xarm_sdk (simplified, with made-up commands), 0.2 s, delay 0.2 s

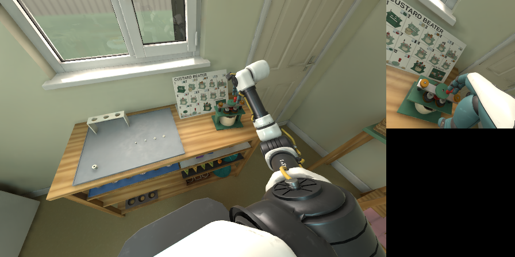R 517 -520 1119, 2 -3 -100, 90 -44 3, 60, tips 15 9 124, 23 84 126, 6 85 125, -10 40 66, -21 39 59. Base. Head -25 48. Camera 62 -39 1542, 61 -28 -74, -42 -91 0
arm.set_servo_cartesian([517.4, -520.4, 1119.1, 178.5, 1.1, 63.6])
arm.set_gripper_position(533)
arm.move_thumb(14.9, 9.5, 124.4)
arm.move_index(23.4, 84.5, 125.5)
arm.move_middle(5.9, 84.8, 125.1)
arm.move_ring(-9.8, 40.3, 66.0)
arm.move_little(-21.0, 39.4, 59.3)
base.move(0.0, 0.0, 0.0)
head.move(-25.1, 47.9)

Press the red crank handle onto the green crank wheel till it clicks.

arm.set_servo_cartesian([510.3, -512.3, 1120.1, 179.0, 0.8, 63.7])
arm.move_thumb(15.0, 9.5, 124.4)
arm.move_index(23.4, 84.6, 125.6)
arm.move_ring(-9.8, 40.3, 65.5)
arm.move_little(-20.7, 39.3, 59.3)
base.move(-0.1, -0.2, 0.0)
